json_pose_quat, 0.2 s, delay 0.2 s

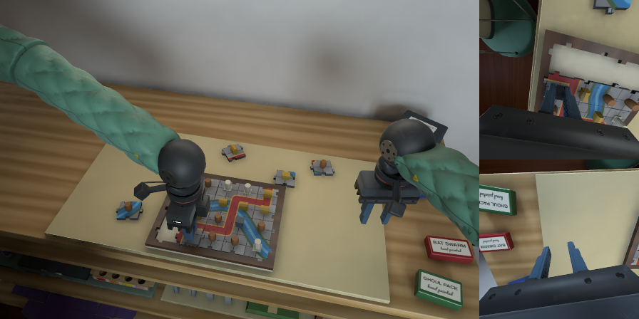R 615 -472 95, 0 0 -100, -26 96 0, 34. L 507 -95 46, 0 0 -100, 100 7 0, 15. Camera 77 -316 733, 69 18 -70, 27 -96 2
{"right": {"position": [0.615, -0.472, 0.095], "rotation": [0.002, 0.133, -0.991, 0.001], "gripper": 0.034}, "left": {"position": [0.507, -0.095, 0.046], "rotation": [0.001, 0.683, 0.730, 0.000], "gripper": 0.015}}

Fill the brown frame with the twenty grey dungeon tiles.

{"right": {"position": [0.615, -0.472, 0.096]}, "left": {"position": [0.506, -0.095, 0.038], "rotation": [0.000, 0.680, 0.733, 0.000], "gripper": 0.000}}
